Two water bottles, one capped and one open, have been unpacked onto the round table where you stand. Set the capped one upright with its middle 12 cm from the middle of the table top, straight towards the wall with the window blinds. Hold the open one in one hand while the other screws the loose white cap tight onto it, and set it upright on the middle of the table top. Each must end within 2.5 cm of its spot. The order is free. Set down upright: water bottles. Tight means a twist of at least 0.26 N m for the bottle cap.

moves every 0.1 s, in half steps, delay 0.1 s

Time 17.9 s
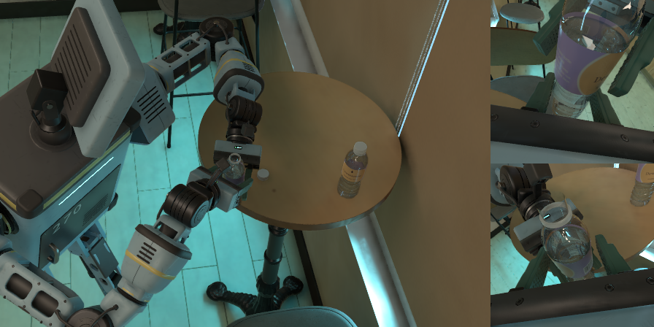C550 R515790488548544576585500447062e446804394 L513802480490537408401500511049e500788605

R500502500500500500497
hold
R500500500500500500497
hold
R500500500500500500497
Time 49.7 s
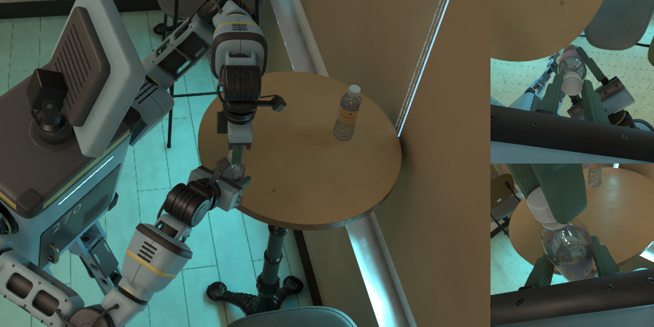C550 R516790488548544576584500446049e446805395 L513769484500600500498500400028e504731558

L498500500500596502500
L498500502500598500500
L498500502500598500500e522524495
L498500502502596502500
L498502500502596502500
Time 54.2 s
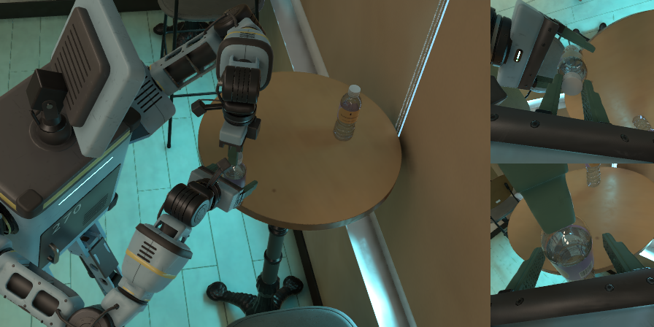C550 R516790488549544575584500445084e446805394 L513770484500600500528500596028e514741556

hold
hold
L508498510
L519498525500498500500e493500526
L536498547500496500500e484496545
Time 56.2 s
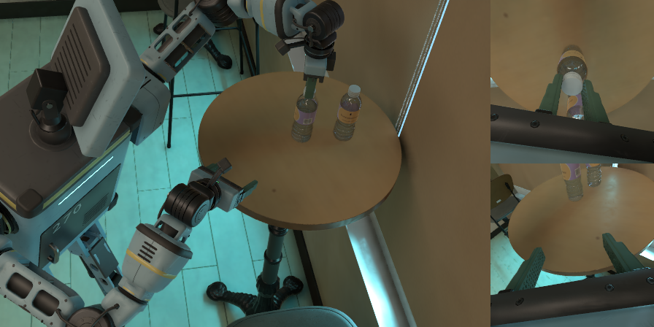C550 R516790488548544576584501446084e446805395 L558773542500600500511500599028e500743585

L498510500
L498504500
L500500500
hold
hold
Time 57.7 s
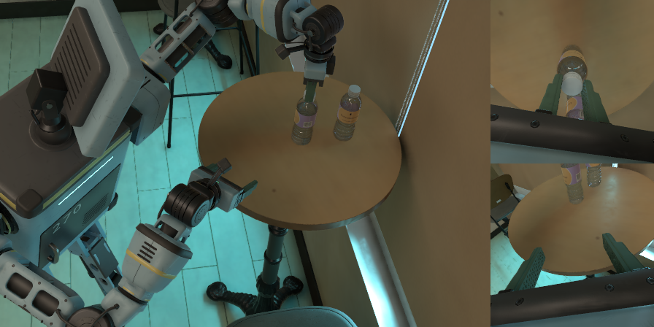C550 R516790488548544576584501446084e446805395 L558776542500600500511500599028e500745587

hold
hold
hold
L500492500
L498482500
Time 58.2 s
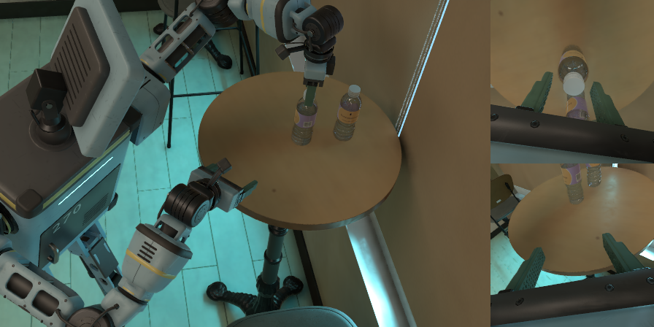C550 R516790488548544576584501446084e446805395 L558776542500600500511500599055e501745587

L492472492
L483466481
L465464467
L452470454
L444478448
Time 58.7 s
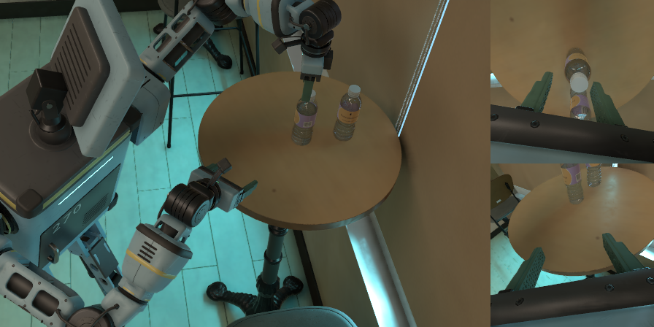C550 R516790488548544576584501446084e446805395 L554769538500600500511500599055e499741584

L446484450
L459490460
L473494475
L486496487
hold
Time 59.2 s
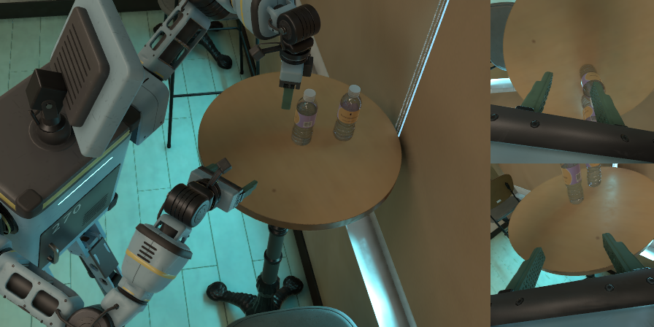C550 R516790488548544576584501446084e446805395 L542765527500600500511500599055e496736582

hold
hold
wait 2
L502502502
hold
hold
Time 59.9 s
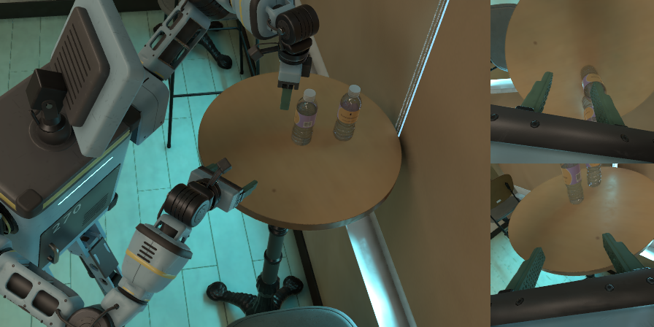C550 R516790488548544576584501446084e446805395 L542765527500600500511500599055e496736582

hold
hold
hold
hold
hold
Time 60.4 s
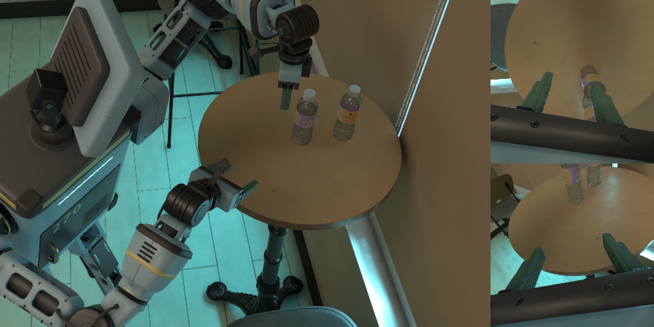C550 R516790488548544576584501446084e446805395 L542765527500600500511500599055e496736582

hold
hold
hold
hold
hold
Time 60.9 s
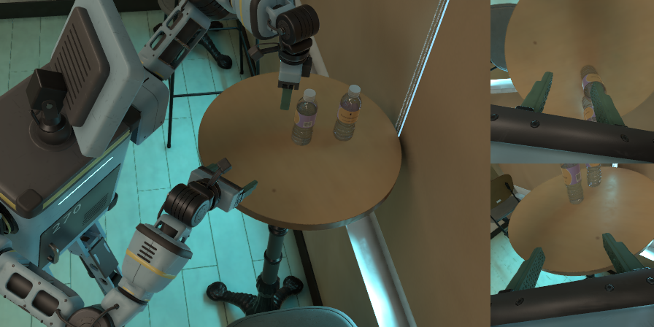C550 R516790488548544576584501446084e446805395 L542765527500600500511500599055e496736582

done
